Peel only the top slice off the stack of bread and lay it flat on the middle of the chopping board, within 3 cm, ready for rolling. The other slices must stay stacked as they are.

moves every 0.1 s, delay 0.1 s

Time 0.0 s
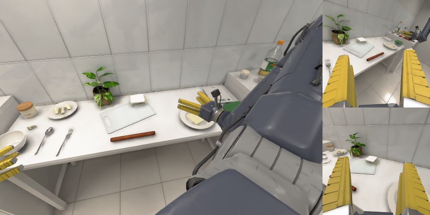C541 R531605388436507577577514563110e610526355 L383604309560507580576463446110e364616179

hold
R496502502498501501500
R490504505496503503500
R482507509493506506500
R476509513491508508500
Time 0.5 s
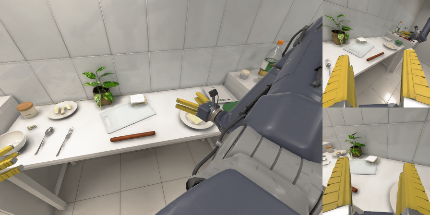C541 R529607390438508578578518560110e610528355 L383604309560507580576463446110e364616179

R472511515489509509500
R470512516488510510500
R469513516487510510500
R470513517487510510500
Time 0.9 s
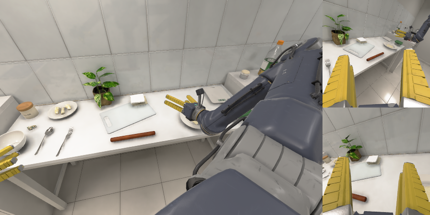C541 R516612396448514584581538544110e611544358 L383604309560507580576463446110e364616179

R470513517487510510500
R470513518488511510486
R470514518488511510500
R471514518488510510472
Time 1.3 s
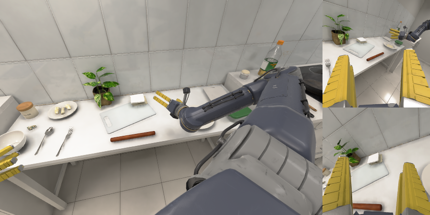C541 R503617403459523588580556522109e607567361 L383604309560507580576463446110e364616179

R471514518488510510500
R471515518487510510471
R471516518487510510500
R473515519488510510479e467533507
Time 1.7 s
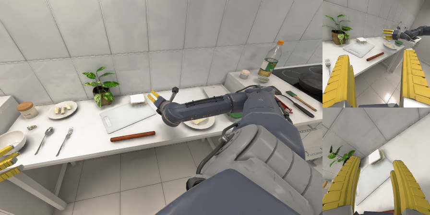C541 R491624411468534588572569499069e596588364 L383604309560507580576463446110e364616179

R473516519488510511500e466529507
R473516520488510511477e465527506
R474517520488510510500e465526504
R475518521488510510500e465523503
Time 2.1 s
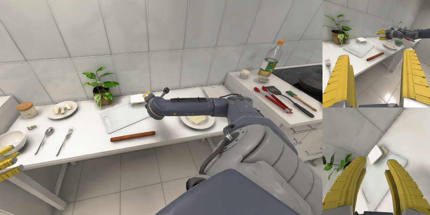C541 R479630419475546585559577476042e582601366 L383604309560507580576463446110e364616179

R476518521488510510500e466521502
R477518522488510510500e466518502
R479520523488510510500e467517501
R481520524488510510500e467520497
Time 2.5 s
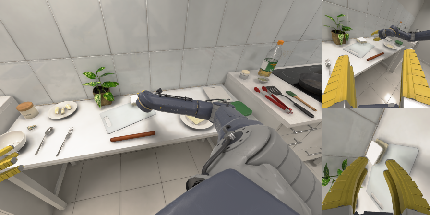C541 R468638429480558579542578453040e567610367 L383604309560507580576463446110e364616179

R483520524488510510500e464530488
R487520522489509509500e462536482
R492518518492507507500e468531481
R496513514495506505500e475522486
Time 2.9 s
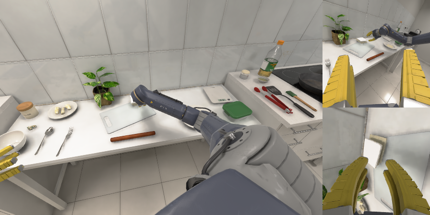C541 R461647438482569570524573435040e551622363 L383604309560507580576463446110e364616179

R499508509497504503500e485513491
hold
hold
hold
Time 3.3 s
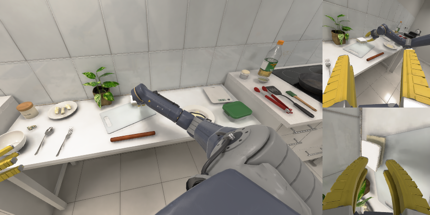C541 R461650441482571568518571431040e544627359 L383604309560507580576463446110e364616179

R500502501
R499512507
R498522514e486512490
R497526521e478515488
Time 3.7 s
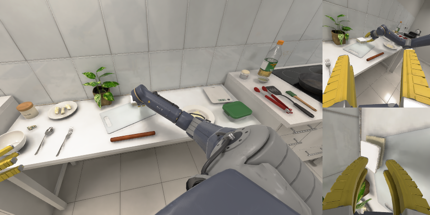C541 R460653444482571568518571432040e543628359 L383604309560507580576463446110e364616179

R496524524e473512489
R495517524501499500500e473507493
R496511521e476503496
R497504516e482500499
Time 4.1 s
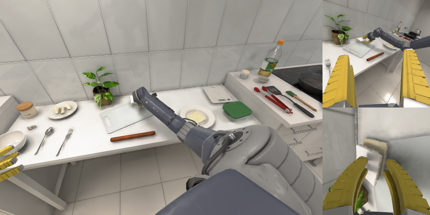C541 R459662453482571568519571432040e532633354 L383604309560507580576463446110e364616179

R497501511e488499500
R498498505e492500499
R500495502e494502498
R500492500e495502497
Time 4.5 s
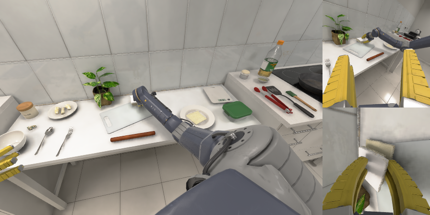C541 R457662457482571568519571432040e527633354 L383604309560507580576463446110e364616179

R500491499e495502498
R500492500e494502498
R500493500e494501498
R500496500e496501498
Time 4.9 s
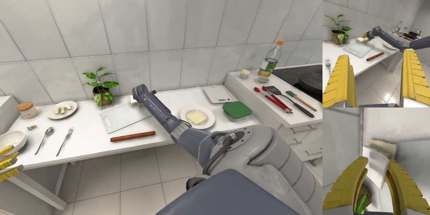C541 R458659457481571568519571432040e525633353 L383604309560507580576463446110e364616179

hold
hold
R500500500500500500468
hold
hold
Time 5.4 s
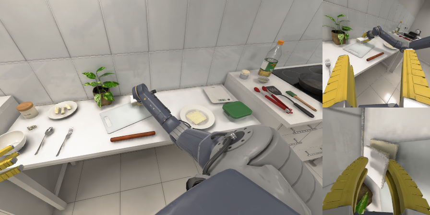C541 R458658457482570569519571432040e524634352 L383604309560507580576463446110e364616179

hold
hold
hold
hold
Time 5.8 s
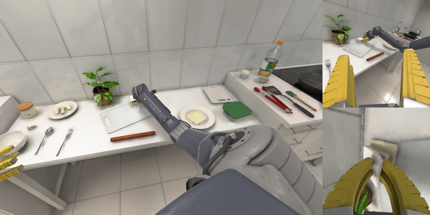C541 R458658457482570569519571432009e524634352 L383604309560507580576463446110e364616179

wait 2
R500496501
R499490501e494499500
R499483502e488499499
R498478503e484498499
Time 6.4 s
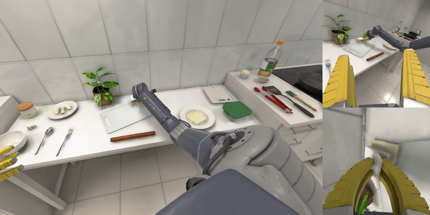C541 R458656457482570569519571432009e523633352 L383604309560507580576463446110e364616179

R499474506e481496500
R499473505e477495500
R499474503e478495499
R499479501e482496498
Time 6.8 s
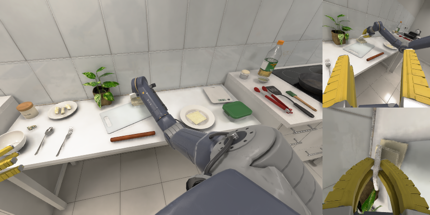C541 R457646459481570568519571432009e515632352 L383604309560507580576463446110e364616179

R500487501e489497499
hold
hold
hold
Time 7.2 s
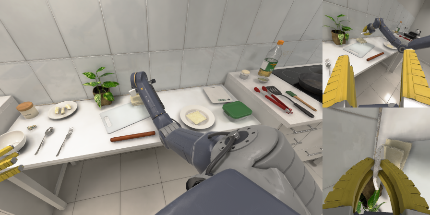C541 R457640459481570568519571432009e510631351 L383604309560507580576463446110e364616179

hold
R499500498
R496500491498500500500
R492501482496500499500
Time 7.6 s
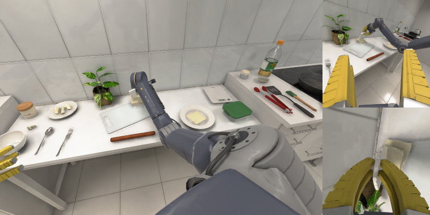C541 R457640459482570569519571432009e510631351 L383604309560507580576463446110e364616179

R488502472495500499500
R485504466494500499500e498507492
R483508465494500498500e498507492
R484512467494500498500e496506491
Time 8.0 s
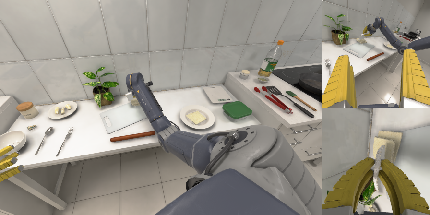C541 R452641448482575564520566428009e509634348 L383604309560507580576463446110e364616179

R486518471494500498500e496507490
R490523477494500498500
R494524486494500499500
R497524492495500499500
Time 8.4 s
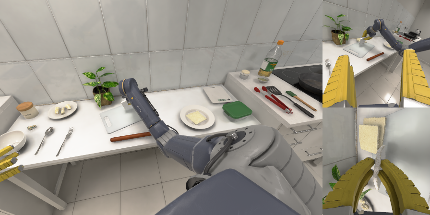C541 R447648436485580558522560423009e508637344 L383604309560507580576463446110e364616179

R500523492
R502524488
R504521487e508513486
R504519488e509511488
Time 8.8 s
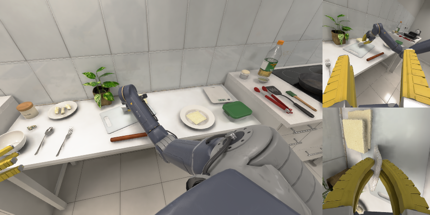C541 R446658432486583554522556420009e507641339 L383604309560507580576463446110e364616179

R503515491
R501511494
R500505498
R500502499
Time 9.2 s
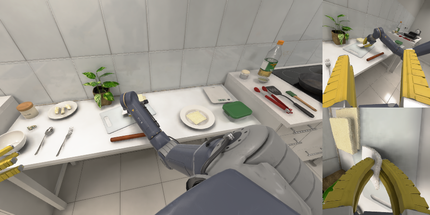C541 R448664428486583554522556420009e510644335 L383604309560507580576463446110e364616179

hold
hold
R500500500500500500523
hold
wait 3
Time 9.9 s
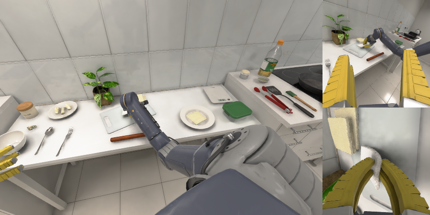C541 R448665428486583554522556420013e510645335 L383604309560507580576463446110e364616179

hold
hold
R501500496
R502500492
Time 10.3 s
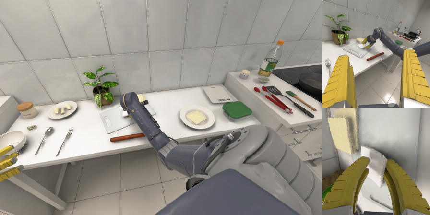C541 R448665427486583554522556420034e510645335 L383604309560507580576463446110e364616179

R503499488
R504498485
R505493481
R506487476500500500503e514506495
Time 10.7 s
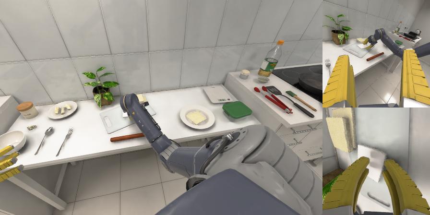C541 R449664423485583554522556420034e512647332 L383604309560507580576463446110e364616179

R507476475e516502502
R507467474499500500540e515498508
R506460476499500500540e513492516
R505457478499500500540e513488523
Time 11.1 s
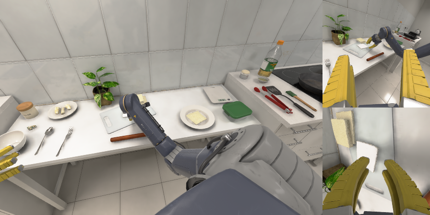C541 R452655412485582555522557420038e518648332 L383604309560507580576463446110e364616179

R504462483499500500540e511485525
R503470488499500499540
R502483494499500499535
hold
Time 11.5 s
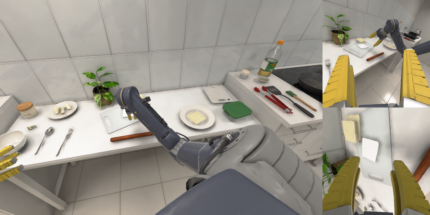C541 R454639404485583554522556420077e523643341 L383604309560507580576463446110e364616179

hold
hold
hold
R500500500
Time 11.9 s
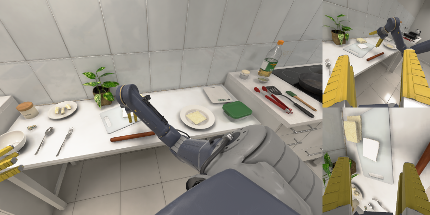C541 R454638404485583554522556420110e523642342 L383604309560507580576463446110e364616179

hold
hold
hold
hold
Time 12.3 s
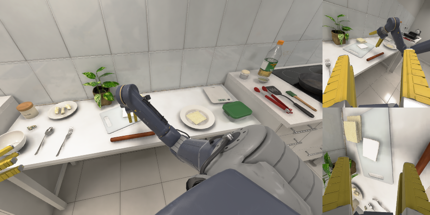C541 R454638404485583554522556420110e523642342 L383604309560507580576463446110e364616179

hold
hold
hold
hold
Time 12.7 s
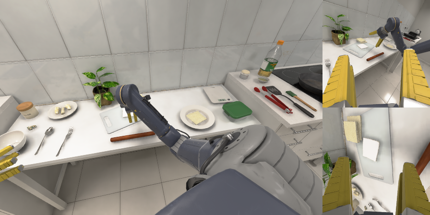C541 R454638404485583554522556420110e523642342 L383604309560507580576463446110e364616179

done
